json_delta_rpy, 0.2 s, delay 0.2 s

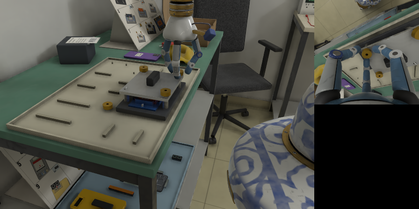R 323 -301 934, -1 0 -100, 94 34 -1, 33, tips 0 -25 147, 21 12 147, -21 12 146. Base. Camera 326 355 1208, 8 -86 -51, -100 -9 -1

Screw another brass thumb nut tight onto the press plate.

{"arm": {"position": {"x": 0.4, "y": -0.2, "z": -0.3}, "rotation": {"roll": 0.1, "pitch": 0.1, "yaw": 21.7}, "grip": 0.08, "thumb": {"thumb_x": 0.0, "thumb_y": 9.5, "thumb_z": 0.0}, "index": {"index_x": -8.3, "index_y": -5.1, "index_z": 0.0}, "middle": {"middle_x": 8.2, "middle_y": -5.1, "middle_z": 0.0}}}
